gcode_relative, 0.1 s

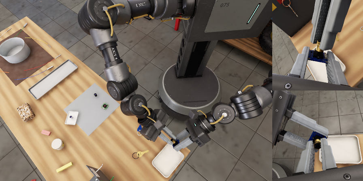R 606 -322 143, 44 63 -64, 81 -58 -1, 13. L 621 -300 121, 38 -78 -50, -81 -2 -59, 31. Camera 759 -419 819, -49 -4 -87, 4 100 -6

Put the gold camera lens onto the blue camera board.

T1 G91 G1 X0.0 Y0.0 Z0.0 A5.0 B8.3 C-7.5 S9.2
T2 G91 G1 X0.0 Y0.0 Z0.0 A0.0 B0.0 C0.0 S21.4
